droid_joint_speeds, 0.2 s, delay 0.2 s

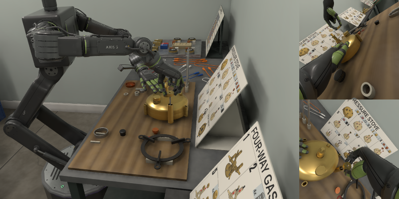R joints 110 67 -118 89 89 -45 16, 557 -395 158, 0 1 -100, 99 14 0, 23, tips 13 26 124, 24 64 126, 6 65 125, -10 44 56, -22 42 51. L joints 63 12 -90 86 39 -26 29, 474 -169 26, 17 -34 -92, -41 83 -38, 33, tips 55 -104 74, 27 -146 94, 4 -157 97, -18 -147 95, -40 -123 85. Torso joints 379. Base. Camera 492 -1297 601, -2 89 -46, 100 -1 -5

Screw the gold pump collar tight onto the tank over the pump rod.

[-0.02, 0.00, 0.00, 0.00, -0.02, 0.02, 0.01, 0.91, 0.000, 0.000, 0.000, 0.000, 0.000, 0.000, 0.000, 0.000, 0.000, 0.000, 0.000, 0.000, 0.000, 0.000, 0.000, 0.00, 0.00, 0.00, 0.00, 0.00, 0.00, 0.00, 0.83, 0.000, 0.000, 0.000, -0.004, 0.004, 0.007, 0.000, 0.000, 0.000, 0.001, 0.004, 0.006, 0.000, 0.000, 0.000, 0.000, 0.000, 0.000, 0.00]
